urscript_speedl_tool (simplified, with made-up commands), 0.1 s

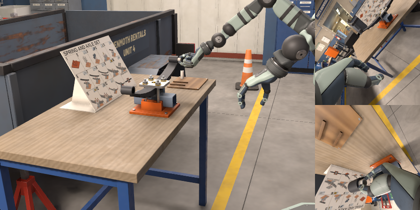R 99 420 1802, -94 3 35, -18 82 -55, 6, tips 13 26 104, 13 52 105, 6 38 53, -8 36 47. L 279 390 1064, 0 100 0, 94 0 -34, 40, tips 37 -22 103, 17 -75 105, 6 -75 107, -11 -74 102. Base. Camera 1388, -1 34 94, 100 3 0

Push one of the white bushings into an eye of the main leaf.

right: speedl(in_tool([0.000, 0.000, 0.000, 0.00, 0.00, 0.00]), a=5)
right: rq_move(255)
right: set_thumb([-0.004, -0.041, 0.011])
right: set_index([-0.009, 0.043, 0.014])
right: set_middle([0.000, 0.000, 0.000])
right: set_ring([0.000, 0.000, 0.000])
left: speedl(in_tool([0.000, 0.000, 0.000, 0.00, 0.00, 0.00]), a=5)
left: rq_move(129)
left: set_thumb([0.000, 0.000, 0.000])
left: set_index([0.000, 0.000, 0.000])
left: set_middle([0.000, 0.000, 0.000])
left: set_ring([0.000, 0.000, 0.000])
set_base([0.000, 0.000, 0.00])
